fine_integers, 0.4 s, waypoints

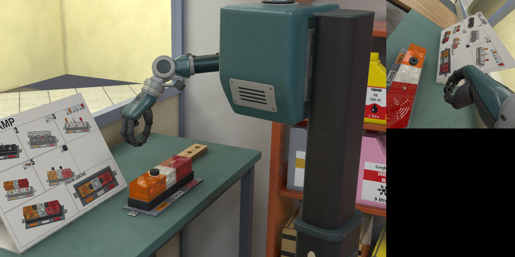R 541 -74 128, 1 -1 -100, 19 98 -1, 18, tips 14 31 123, 23 64 125, 5 63 125, -10 42 56, -22 41 52. Base. Camera -527 954 636, 61 -73 -30, -77 -64 0
54110,-7386,12774,2999,31141,-204,1802,1444,3060,12344,2342,6395,12490,535,6330,12457,-1018,4151,5641,-2154,4079,5153,0,0,0

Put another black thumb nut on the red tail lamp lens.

47217,-8493,12652,-9896,29751,-44,315,1615,4739,11770,2203,5469,12192,576,5566,12159,-1022,4353,5535,-2136,4134,5100,3,1,-1
